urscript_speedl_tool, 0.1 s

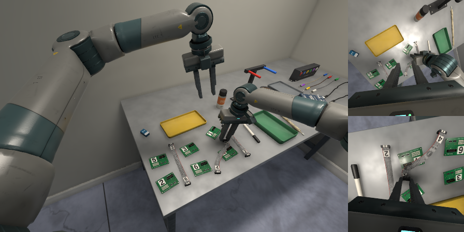R 251 588 497, -10 100 -1, -99 -10 -11, 24. L 128 334 513, 24 97 2, 97 -24 10, 40. Camera 1459, 0 66 75, 100 0 0

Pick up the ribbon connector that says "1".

speedl(in_tool([0.000, 0.000, 0.000, 0.00, 0.00, 0.00]), a=5) # right
rq_move(255) # right
speedl(in_tool([0.000, 0.000, 0.000, 0.00, 0.00, 0.00]), a=5) # left
rq_move(175) # left
